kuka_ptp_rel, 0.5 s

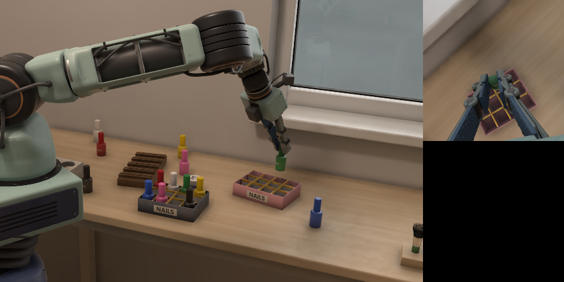R joints 42 74 71 89 -100 51 -123, 731 -8 141, 53 -1 -85, -2 -100 -1, 16. Torso joints 391. Camera -329 -894 637, 64 69 -34, 75 -66 4

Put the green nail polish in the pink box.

PTP_REL {A1 -0.17, A2 1.46, A3 -0.78, A4 -0.25, A5 -1.85, A6 -0.53, A7 1.08}
GRIP(0.0)
